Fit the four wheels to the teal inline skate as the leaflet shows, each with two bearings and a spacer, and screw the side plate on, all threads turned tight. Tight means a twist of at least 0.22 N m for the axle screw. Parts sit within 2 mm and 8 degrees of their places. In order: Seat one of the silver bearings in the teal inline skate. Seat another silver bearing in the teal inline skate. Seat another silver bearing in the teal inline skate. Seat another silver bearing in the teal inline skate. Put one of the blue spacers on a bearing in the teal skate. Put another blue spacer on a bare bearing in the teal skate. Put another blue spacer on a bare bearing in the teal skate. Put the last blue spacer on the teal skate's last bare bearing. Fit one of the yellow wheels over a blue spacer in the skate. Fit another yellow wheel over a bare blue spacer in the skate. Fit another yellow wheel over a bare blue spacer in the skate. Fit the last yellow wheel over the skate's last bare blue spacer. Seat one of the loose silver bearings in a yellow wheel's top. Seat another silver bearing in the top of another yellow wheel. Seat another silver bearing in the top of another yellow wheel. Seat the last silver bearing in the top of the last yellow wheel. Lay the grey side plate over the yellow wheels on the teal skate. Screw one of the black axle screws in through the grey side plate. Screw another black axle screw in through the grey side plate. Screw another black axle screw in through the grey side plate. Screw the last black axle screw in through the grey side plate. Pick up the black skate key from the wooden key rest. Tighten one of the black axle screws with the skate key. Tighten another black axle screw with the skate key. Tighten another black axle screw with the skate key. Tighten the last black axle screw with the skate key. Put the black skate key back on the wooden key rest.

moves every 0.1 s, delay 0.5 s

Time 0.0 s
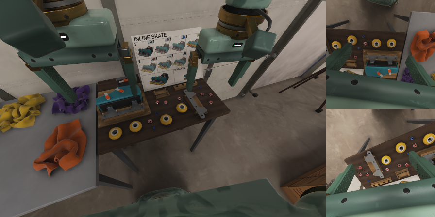C552 R532551307500600500401500484110e604509298 L472540289501600499401501484110e403485265

hold
B501499503
B503497512
R500500500 L500500500 B506493525
B510489538
B513486549
B515485558
B517483566
B519481573
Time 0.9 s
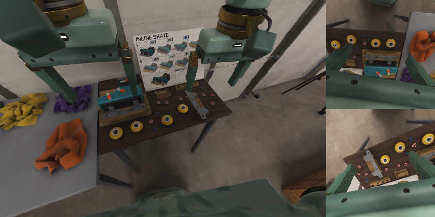C552 R533551307500600500401500484110e604509297 L472540289501600499401501484110e404485266

B521479578
B521479579
B521479578
B521480576
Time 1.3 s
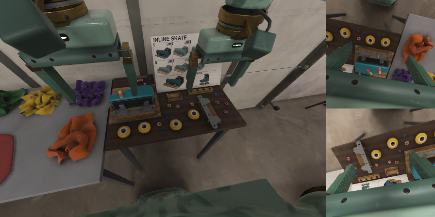C552 R532551307500600500401500484110e605509295 L472540289501600499401500484110e404485267

B519481570
B517483564
B515485556
B512488546
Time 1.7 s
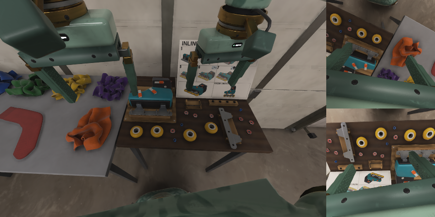C552 R532551307500600500401500484110e605509294 L472540289501600499401501484110e404485267

B508491534
B505494521
hold
hold
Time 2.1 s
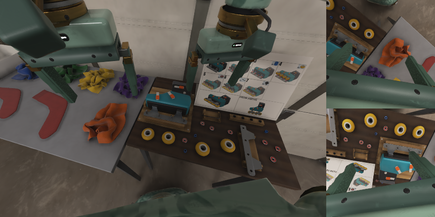C552 R532551307500600500401500484110e605509295 L472540289501600499401501484110e404485267

hold
hold
hold
R506506513500505499460 L484503501500498500500
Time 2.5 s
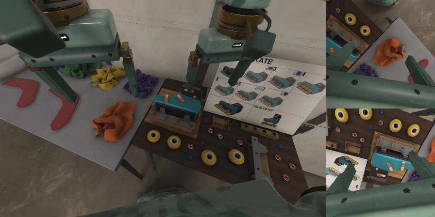C552 R532551307500600500401500484110e604509298 L472540289501600499401501484110e403485266

R512514528500510499460 L467506502500496500500
R516521543500517498460 L454508503500492500500
R520525552501523498465 L448509504500489500500
R523527556502527497500 L445510504500486500500
R524528558502530497500 L444510503500485501500
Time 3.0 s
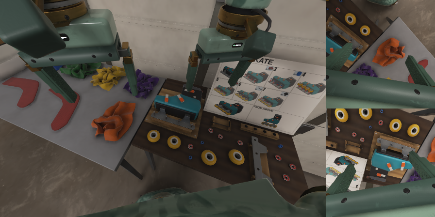C552 R532551307500600500401500484110e604509298 L472540289501600499401501484110e403485265

R523528558503532496500 L444510503500484501500
R523527558504533496500 L445510504500484501500
R523527557504533496500 L445510504500485501500
R524528558505534496500 L446510504500487501500
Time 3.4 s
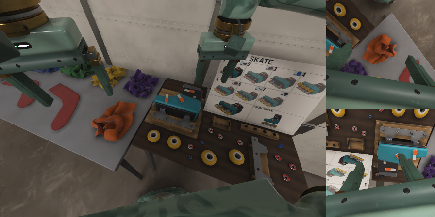C552 R539559323502600499400502507070e606514298 L455544291501600500404501474110e390491258

R523529557505534496500 L454508503499492501500
R522532554506533496500 L464506502499496501500
R518543543506532496500 L480503502500498501500
R513554529506530497500 L493501501
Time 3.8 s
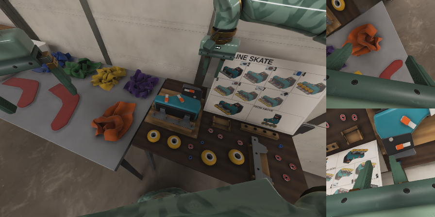C552 R548571347507600499414507550035e602519303 L432548292502600500412501453110e377500245

R507561515506526497500
R503562506506522497500
R501552501505515498500
R500538500503509499500 L500499499
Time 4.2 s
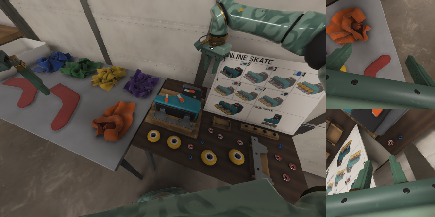C552 R558584371512599499448507585035e590527310 L412552294502600499419501442110e370509236

R500520500502504500500
hold
hold
hold
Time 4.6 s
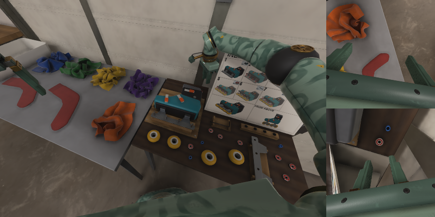C552 R561608379517599500484503599035e580541313 L410552294501600500419501441110e370510236

hold
hold
hold
hold
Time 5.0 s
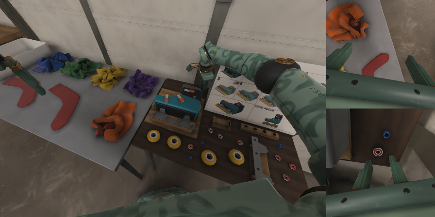C552 R561619379517599501493500600035e578547313 L410552294501600500419501441110e370509235

R498508498
R496516497
R496518497
R498514499
R500508499
hold
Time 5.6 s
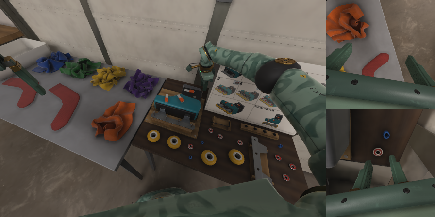C552 R561619379517599501493500600035e579547313 L410552294501600500419501441110e370510235

hold
R500500500
hold
hold
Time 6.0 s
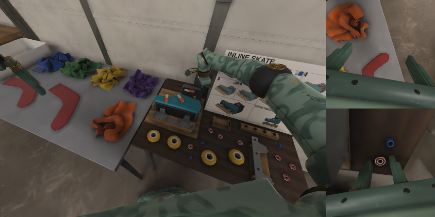C552 R559626378517599501493500600035e576551312 L410552294501600500419501441110e370510235

R500499499500500500465
hold
hold
hold
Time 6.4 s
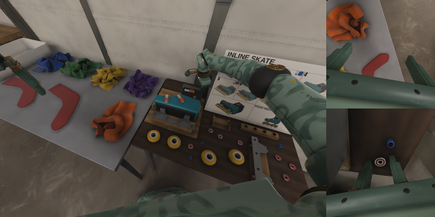C552 R559626378517599501493500600035e576551312 L410552294501600500419501441110e370510235

R500497500
R500483500
R500467499500498500500
R498450495500492500500e523474498
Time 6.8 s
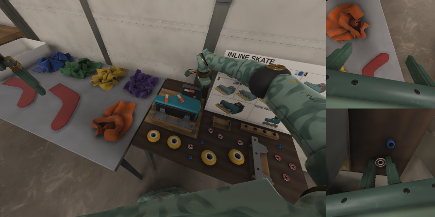C552 R559626378517599501493500600021e576551312 L410552294501600500419501441110e370509235

R495444487500485500500
R488454469499479500500
R481472451499476500500
R477485441499474500500
R475491437498472500500
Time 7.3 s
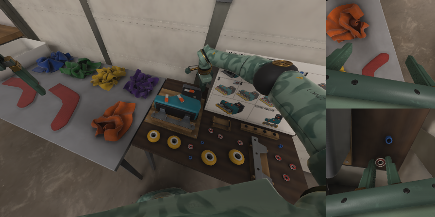C552 R559619378517598502492500600021e579547312 L410552294501600500419501441110e370509235

R474495437498471500500
R474495437498471500500
R474495436498472500500
R475496437499474500500
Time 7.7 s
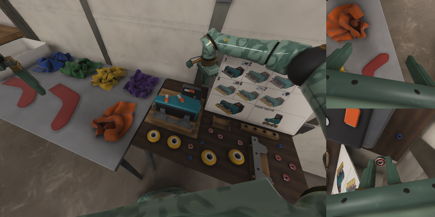C552 R555601367516598508464498593021e594536308 L410552294501600500419501441110e370510235

R477508442499476499500
R480520450499479499500
R487529469499486500500
R494529487499492501500
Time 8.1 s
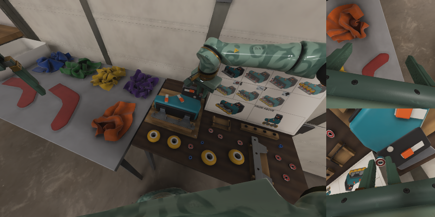C552 R544598340512598513430499571021e604533303 L410552294501600500419501441110e370510235

R499520496
R500507499
hold
hold
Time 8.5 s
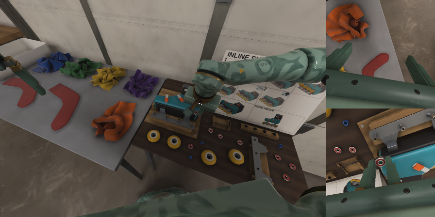C552 R535601317508598517410500543021e602534304 L410552294501600500419501441110e370510236

R500500498
R500501498500499500500
R500503498
R500504499
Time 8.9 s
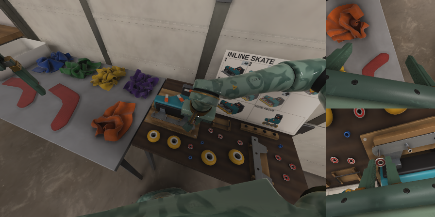C552 R533609313506598516407500536021e601539304 L410552294501600500419501441110e370509235

R500505499
R500505500
hold
R500504499
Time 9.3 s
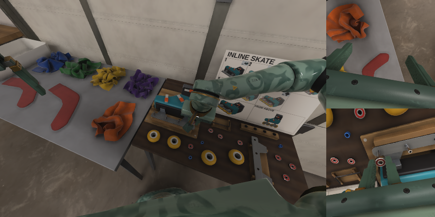C552 R533609313506598516406500535021e601539305 L410552294501600500419501441110e370510235

hold
hold
R500508500e499509499
R500515501
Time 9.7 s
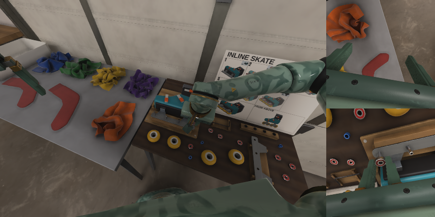C552 R533611313506598516406500535021e601539305 L410552294501600500419501441110e370510236

R501517501
R501511500
R500505500
hold
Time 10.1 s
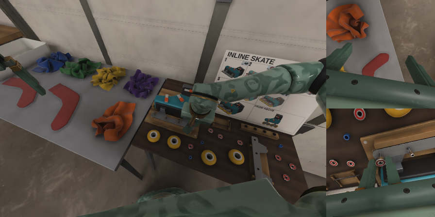C552 R533612312506598516406500535021e601540305 L410552294501600500419501441110e370510236

hold
hold
R500502499500500500514
hold
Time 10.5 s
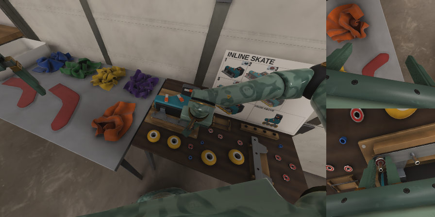C552 R533617313506598516406500535021e601544304 L410552294501600500419501441110e370510236

hold
hold
R500496495499500500500
R499488488498500500500
R497490473495500501500
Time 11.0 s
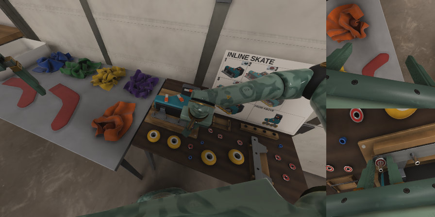C552 R533617313506598517407499535034e601544304 L410552294501600500419501441110e370510236

R494503455489499504500
R494515452488499505500
R496520466491500503500
R498517481495500501500
hold
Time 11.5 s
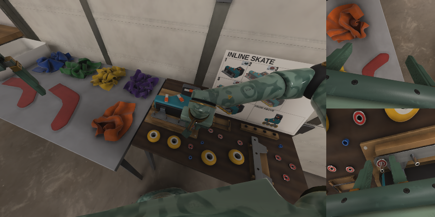C552 R533615310506599515407500536035e601544304 L410552294501600500419501441110e370510235

hold
hold
hold
hold
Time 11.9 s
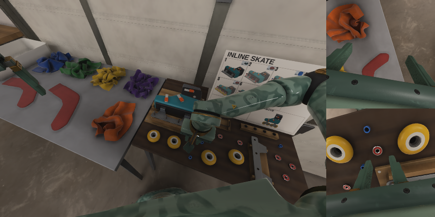C552 R531620294501600502406500535035e601549303 L410552294501600500419501441110e370510236

R500505499
R500510498
R501511498
R501509498
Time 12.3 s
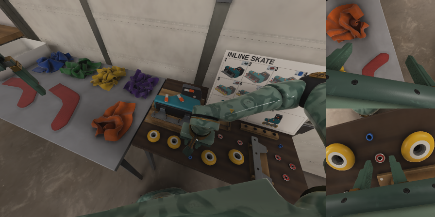C552 R531622292501600500406500535035e601551303 L410552294501600500419501441110e370510236

R500505499
hold
R500500500
hold
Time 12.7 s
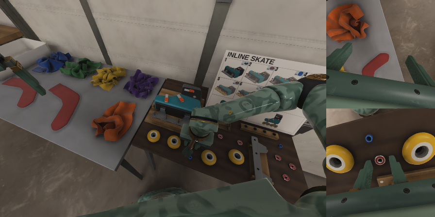C552 R531624292501600500406500535035e601552303 L410552294501600500419501441110e370510236

hold
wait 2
R501500499
hold
hold
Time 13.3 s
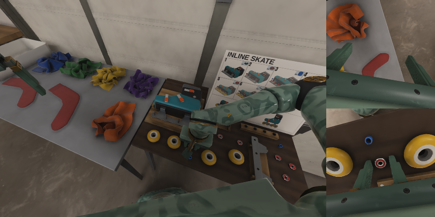C552 R531626291500600500406500535035e601554302 L410552294501600500419501441110e370510236

hold
R500499500500500501465
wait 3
R499492501
R498478503
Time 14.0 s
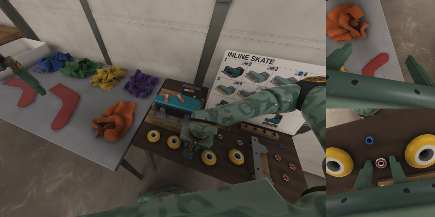C552 R531626291500600500406500535035e601554302 L410552294501600500419501441110e370510236

R493468514
R485466530
R479469544
R476473550
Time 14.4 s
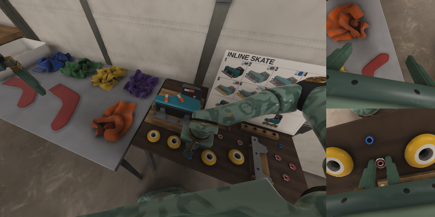C552 R531626291500600500406500535021e601554302 L410552294501600500419501441110e370510236

R479483544
R486496531
R493504517
R497503507
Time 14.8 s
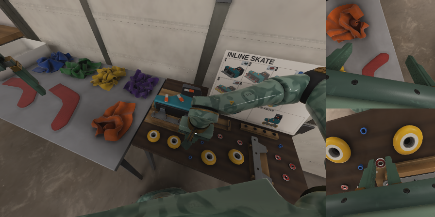C552 R528615298500600500406500535021e600547305 L410552294501600500419501441110e369510236

hold
hold
hold
R501502500
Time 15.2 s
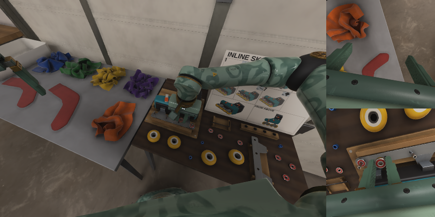C552 R520608315500600499406500535021e592541309 L410552294501600500419501441110e370510235

R501504500
R500506500
R500507500
hold
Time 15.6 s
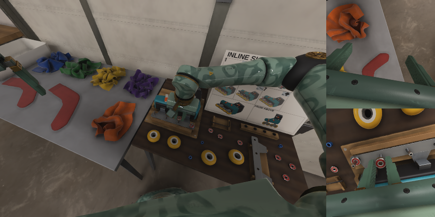C552 R519609317500600500406500535021e591542310 L410552294501600500419501441110e370510236

hold
R500500499
hold
hold
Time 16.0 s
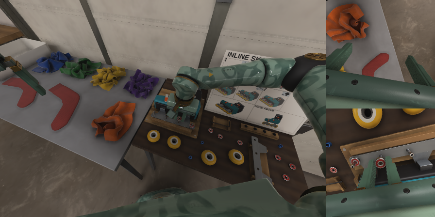C552 R519611318500600500406500535021e590543310 L410552294501600500419501441110e370510236

hold
R500508499
R500515499
R501515499
R501510500
R500505500
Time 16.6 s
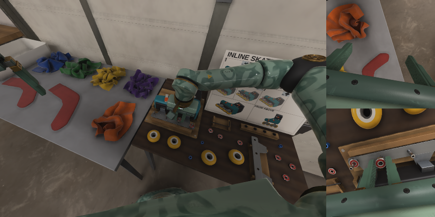C552 R519612318500600500406500535021e590543310 L410552294501600500419501441110e370510235

hold
hold
R500501500500500500514
hold
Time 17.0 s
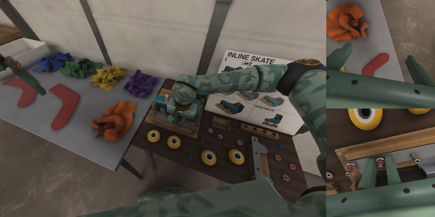C552 R519617317500600500406500535021e590546309 L410552294501600500419501441110e370510235

hold
R500500499
R501498499
R503484499
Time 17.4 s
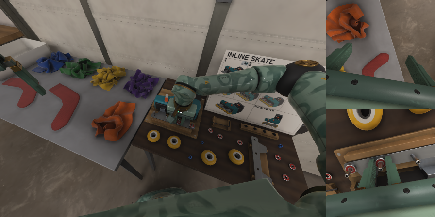C552 R519618318500600500406500535021e590546309 L410552294501600500419501441110e370510236

R509471498
R528472494e530486488
R550481491
R563493489
R565502489
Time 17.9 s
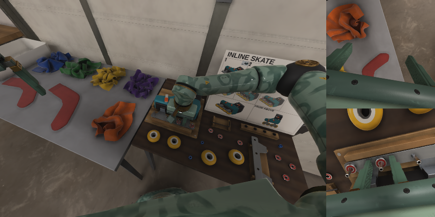C552 R519617317500600500406500535035e590546309 L410552294501600500419501441110e370510235

R560516489
R551528490
R532533494
R514531497
